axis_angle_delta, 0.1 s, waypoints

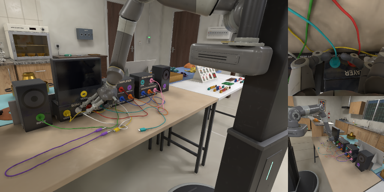R 578 416 36, 41 21 -89, -28 95 9, 26, tips 0 -26 158, 30 131 151, 0 24 160, -30 122 159. Base. Camera -344 649 437, 82 -47 -32, -49 -87 4

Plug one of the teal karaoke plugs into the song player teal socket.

position: 0.1 0.2 0.1; rotation: 0.94 0.33 0.02 0.4; gripper: 2.1; thumb: 0.0 0.4 0.0; index: 0.0 0.0 -0.1; middle: 0.0 -0.4 0.0; ring: 0.0 0.3 -0.3
base: 0.0 0.0 0.0
